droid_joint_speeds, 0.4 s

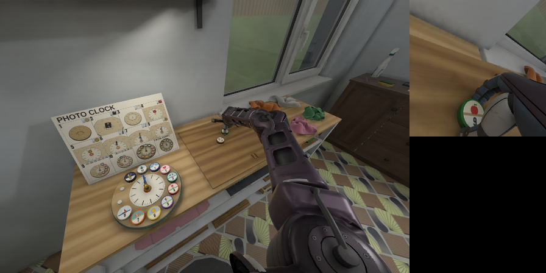R joints 85 47 -118 46 77 -38 57, 618 -468 21, 0 0 -100, 78 -63 0, 42, tips 13 9 105, 20 64 105, 6 64 106, -9 34 55, -18 33 50. Torso joints 608. Base. Camera 124 -44 555, 64 -37 -67, -50 -87 0

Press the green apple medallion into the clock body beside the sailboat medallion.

[0.00, 0.00, 0.00, 0.00, 0.00, 0.00, -0.01, 0.69, 0.006, 0.057, -0.010, -0.003, -0.025, -0.005, -0.003, -0.025, -0.008, 0.000, 0.000, -0.006, 0.001, 0.000, -0.006, 0.000, 0.000, 0.000, 0.000]
